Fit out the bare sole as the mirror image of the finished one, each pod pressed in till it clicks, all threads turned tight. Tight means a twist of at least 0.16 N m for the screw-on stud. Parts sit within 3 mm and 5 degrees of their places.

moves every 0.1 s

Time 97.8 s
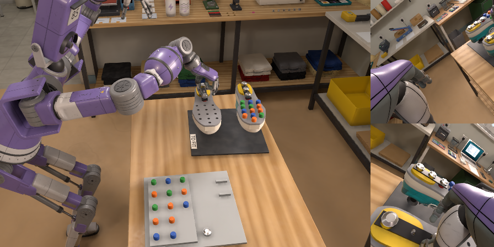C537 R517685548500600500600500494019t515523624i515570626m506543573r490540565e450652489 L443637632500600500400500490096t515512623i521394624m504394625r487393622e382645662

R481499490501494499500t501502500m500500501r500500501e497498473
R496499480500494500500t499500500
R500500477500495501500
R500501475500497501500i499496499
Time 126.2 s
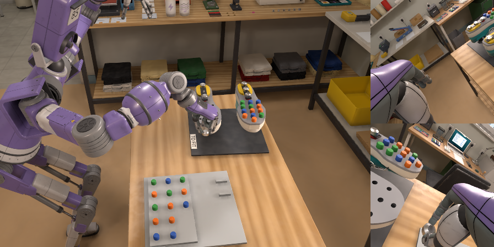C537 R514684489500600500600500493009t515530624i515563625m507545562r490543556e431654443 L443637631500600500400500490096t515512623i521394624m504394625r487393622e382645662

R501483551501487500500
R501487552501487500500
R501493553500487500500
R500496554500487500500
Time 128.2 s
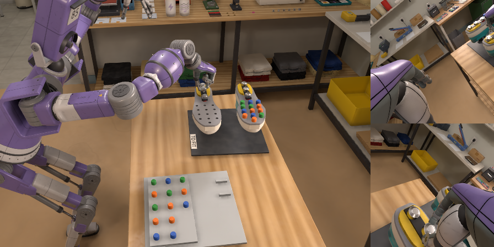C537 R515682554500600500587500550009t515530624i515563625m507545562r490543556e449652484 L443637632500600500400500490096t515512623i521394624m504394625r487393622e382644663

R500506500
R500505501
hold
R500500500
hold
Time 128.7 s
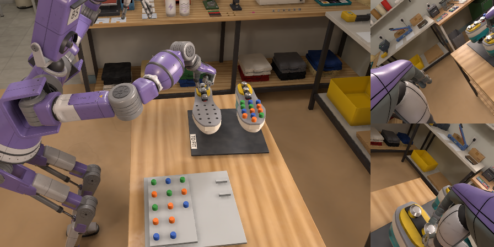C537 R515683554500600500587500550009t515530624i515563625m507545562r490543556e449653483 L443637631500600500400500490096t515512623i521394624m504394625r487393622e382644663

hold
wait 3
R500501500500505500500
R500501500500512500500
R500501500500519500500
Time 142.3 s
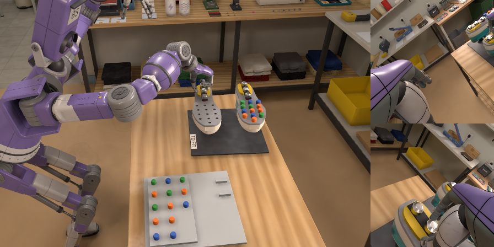C537 R513684552500600500589500545018t516525624i516574626m506543575r490540566e449653480 L443637632500600500400500490096t515512623i521394624m504394625r487393622e381644663

R517501490t499499500i499494499
R524500508
R512500519i500499500
R494500519
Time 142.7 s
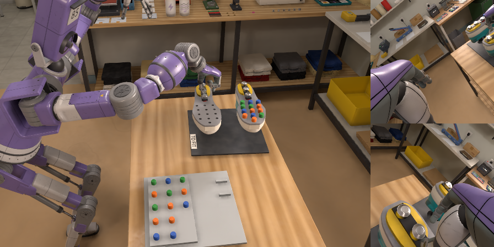C537 R520684552499600500590500544018t513523624i515569625m506543575r490540566e450653486 L443637632500600500400500490096t515512623i521394624m504394625r487393622e382644662

R490500520t502502500e500494509
R491500522t506503500e500494512
R482500511t508507500
R475501494t506509499
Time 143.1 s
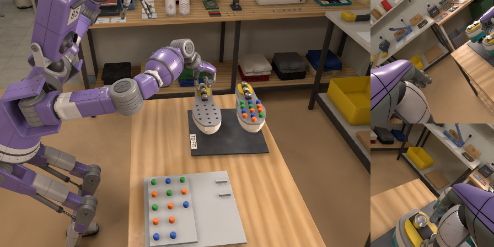C537 R514685559500600500590500545018t515523625i515569625m506543575r490540566e449652487 L443638632500600500400500490096t515512623i521394624m504394625r487393622e382645663

R489500482t501502500
R505500481t499500500
R509500481t498499500i501493499
R508500480i500493499
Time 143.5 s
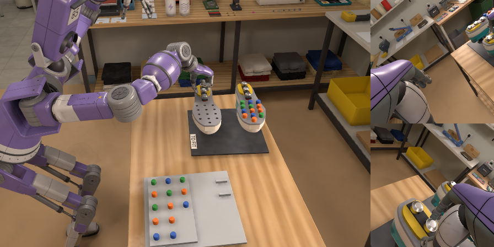C537 R513684552500600500589500545018t516525624i515574626m506543575r490540566e449653480 L443637632500600500400500490096t515512623i521394624m504394625r487393622e382644663

R517500491t499499500i500492499
R525500507
R511501518i499500500
R494500519i499502500
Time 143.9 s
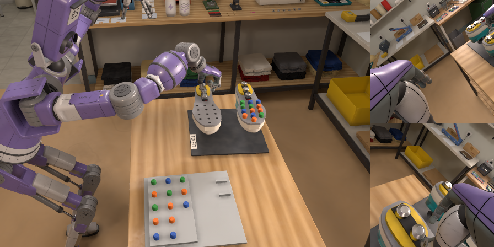C537 R520684552499600500590500544017t513523624i515567625m506543575r490540566e450653486 L443637632500600500400500490096t515512623i521394624m504394625r487393622e382644662

R490500520t502501500i500502500
R490500523t507502500e501494512
R482500511t508507500i500501500e500494494
R475500494t507509499
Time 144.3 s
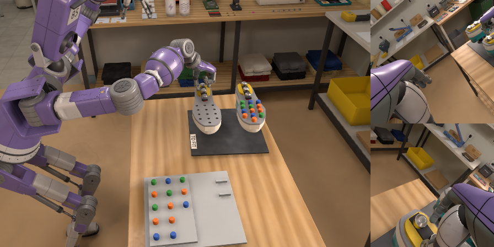C537 R514684559500600500590500545018t515523624i515569625m506543575r490540566e449652488 L443637632500600500400500490096t515512623i521394624m504394625r487393622e381644663

R489500482t501502500
R506500481t499500500
R510501480t498499500
R508502477i499497500
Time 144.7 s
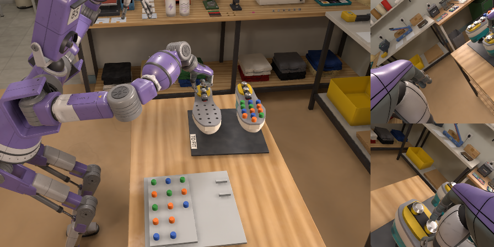C537 R513684552500600500589500545019t516525624i515574626m506543575r490540566e449653480 L443637632500600500400500490096t515512623i521394624m504394625r487393622e381644663

R509501488i499494499
R510500506
R505501515i500499500
R499501514
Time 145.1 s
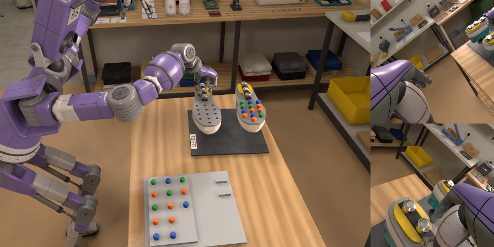C537 R516685551500600500590500545016t515525624i515569625m506543575r490540566e449653482 L443637632500600500400500490096t515512623i521394624m504394625r487393622e382644663

R497501507
R498500503
hold
hold
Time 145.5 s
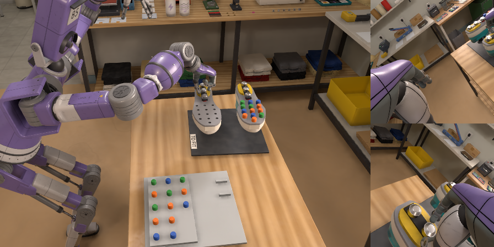C537 R515685554500600500590500544017t515525624i515569626m506543575r490540566e449653484 L443637631500600500400500490096t515512623i521394624m504394625r487393622e382644663

R500500500
hold
R500500500500501500500t500502500i500496500
R500500500500504500500t499504500i500494500
R499500500500507500500i500494500
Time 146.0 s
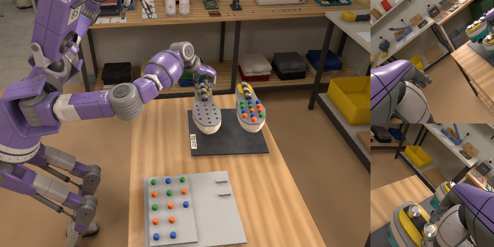C537 R515685554500600500591500542013t515526624i515566626m506543575r490540566e449653484 L443637631500600500400500490096t515512623i521394624m504394625r487393622e382644663

R499500500500506500500t500504500i501494500
Rt501500500i500497499
Rt502513496i503484494m500500498r500500499
Rt503527490i505472488m500500497r500500497
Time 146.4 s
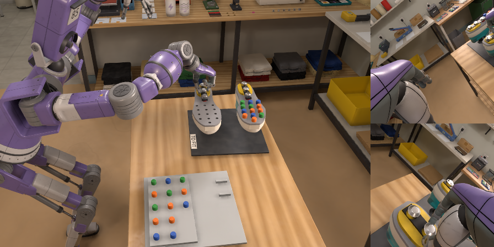C537 R515685554500600500593500537009t514529624i516563625m506543574r490540565e449653484 L443637632500600500400500490096t515512623i521394624m504394625r487393622e382644663

Rt505536484i507465482m500500497
Rm500500497r500500497
Ri507466482m500500497r500500497
Rm500500497
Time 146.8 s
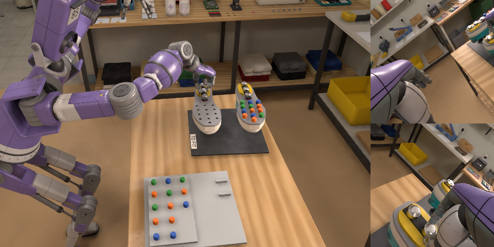C537 R515685554500600500593500537008t513530624i516562625m506543570r490540561e449653484 L443637632500600500400500490096t515512623i521394624m504394625r487393622e382644663

Rm500500497r500500497
hold
R500500499500501500500m500500497r500501497
R500500499500506500500
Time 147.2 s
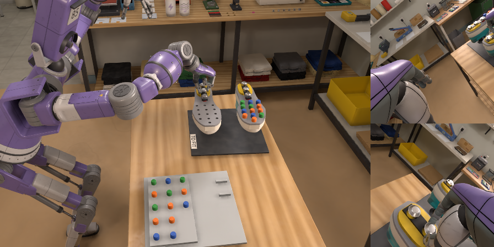C537 R515685554500600500593500536008t513530624i516562625m507543566r490541558e449653484 L443637632500600500400500490096t515512623i521394624m504394625r487393622e382644663

R500500499500512500500t507534484m500500497r500501498
R500500500500515500500e500492509
R500500500499516500500
R500499499499516500500t509534485m500501499r500501499
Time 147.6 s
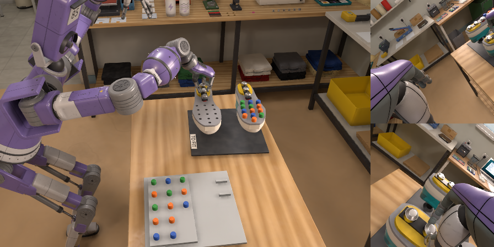C537 R515685554500600500599500515008t511530623i516562625m507544564r490542556e449650487 L443637632500600500400500490096t515512623i521394624m504394625r487393622e382644663

R500500499500515500500
R500500499500511500500
R500499499500507500500t511535484i506466483m500501499
R500500499500506500500
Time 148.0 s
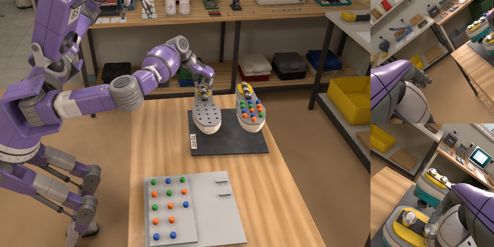C537 R515685554500600500600500500008t512530623i516562625m507545563r490543556e449649490 L443637632500600500400500490096t515512623i521394624m504394625r487393622e382644663

R500500499500506500500
R500500499500506500500
R500500499500505500500
R500500499500505501500t511535484
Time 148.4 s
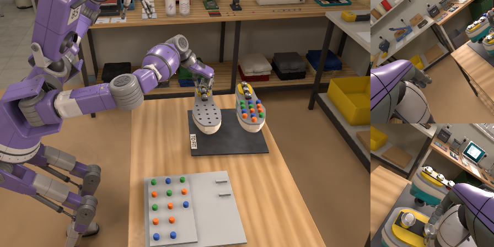C537 R515685553500600500600500492009t512530624i516562625m507545563r490543556e449649492 L443637632500600500400500490096t515512623i521394624m504394625r487393622e382644663

R500500500500505501500
R500500502500505500500
R500500503500505500500
R500500503500505500500i507468484
